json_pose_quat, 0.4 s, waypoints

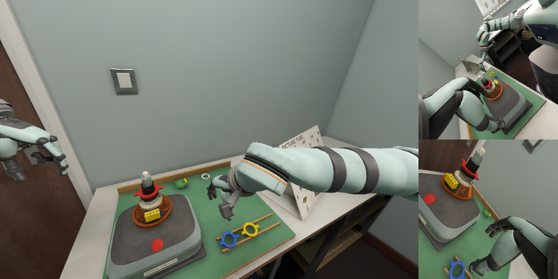R 515 -45 950, 0 0 -100, 88 48 0, 62, tips 13 2 105, 20 76 105, 6 76 106. L 480 313 1086, -17 -5 -98, -26 96 0, 33, tips 13 -8 104, 12 -71 105, 5 -37 62. Base. Head -2 7. Camera 248 -3 1263, 91 -4 -41, -4 -100 1
{"right": {"position": [0.515, -0.045, 0.950], "rotation": [0.002, 0.510, 0.860, -0.001], "gripper": 0.062, "thumb": [0.013, 0.002, 0.105], "index": [0.020, 0.076, 0.105], "middle": [0.006, 0.076, 0.106]}, "left": {"position": [0.480, 0.313, 1.086], "rotation": [0.086, 0.132, -0.987, 0.013], "gripper": 0.033, "thumb": [0.013, -0.008, 0.104], "index": [0.012, -0.071, 0.105], "middle": [0.005, -0.037, 0.062]}, "base": [0.000, 0.000, 0.000], "head": [-0.037, 0.129]}

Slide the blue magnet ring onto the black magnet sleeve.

{"right": {"position": [0.522, -0.081, 0.823], "rotation": [0.001, 0.513, 0.858, -0.002], "index": [0.020, 0.077, 0.105]}, "left": {"rotation": [0.085, 0.132, -0.988, 0.013], "gripper": 0.034, "thumb": [0.013, -0.007, 0.104], "index": [0.013, -0.071, 0.105]}, "head": [-0.036, 0.130]}
